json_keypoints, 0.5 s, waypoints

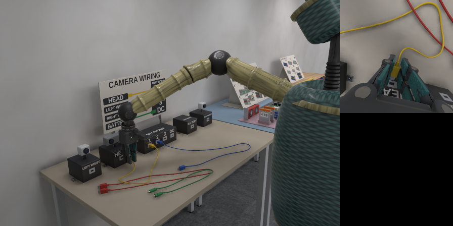R 833 133 875, 4 0 -100, 4 100 1, 17. Base. Camera -121 969 1485, 61 -73 -30, -77 -63 -3
{"arm": {"points": [828.7, 132.6, 994.5, 832.3, 114.7, 874.4, 833.7, 151.7, 874.7]}, "base": [0.0, 0.0, 0.000]}

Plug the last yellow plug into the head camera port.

{"arm": {"points": [849.8, 134.8, 993.5, 854.0, 125.3, 873.5, 854.8, 145.5, 873.6]}}
